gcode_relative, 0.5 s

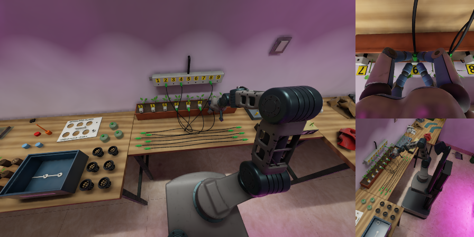R 593 -185 125, 62 -4 -79, 61 66 44, 24, tips 0 -23 157, 22 0 157, 0 20 157, -21 0 157. Base. Head -8 50. Camera 16 152 726, 64 -9 -77, -14 -99 0

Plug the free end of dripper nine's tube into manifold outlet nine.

G91 G1 X-44.4 Y2.3 Z38.9 A0.0 B0.0 C0.0 S28.2
M100 (thumb) 0.0 3.1 0.5
M100 (index) -1.7 0.0 0.3
